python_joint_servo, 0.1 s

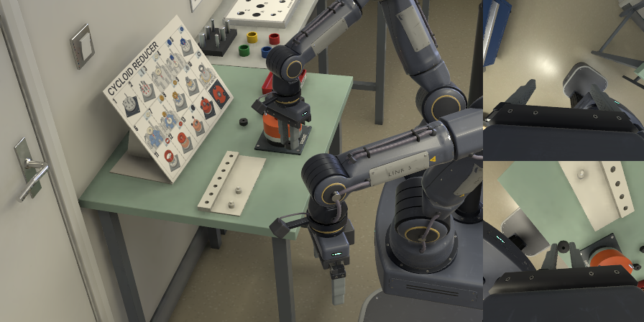R joints -15 29 22 99 -29 68 -11, 409 -40 110, 0 0 -100, 87 -48 0, 23. L joints 7 -21 -27 104 -26 84 -4, 202 461 200, 0 0 -100, 47 -88 0, 110. Torso joints 405. Base. Camera -10 1367 1186, 29 -74 -61, -95 -30 -9
right.servo_j([-0.258, 0.511, 0.385, 1.729, -0.506, 1.195, -0.198])
right.gripper.move(0.023)
left.servo_j([0.114, -0.372, -0.464, 1.824, -0.456, 1.464, -0.067])
left.gripper.move(0.110)
torso.move(0.405)
base.move(0.000, 0.000, 0.000)

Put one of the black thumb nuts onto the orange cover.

right.servo_j([-0.184, 0.461, 0.411, 1.698, -0.496, 1.258, -0.409])
right.gripper.move(0.000)
